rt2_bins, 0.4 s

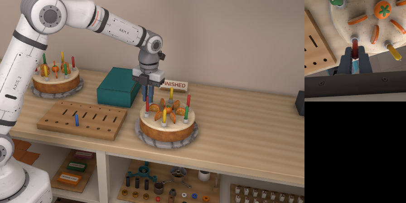R 528 -286 158, 0 0 -100, -6 -100 0, 11. Base. Camera -398 -674 752, 80 32 -52, 39 -92 4

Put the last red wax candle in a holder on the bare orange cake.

0 128 128 117 128 128 128 255 128 128 128
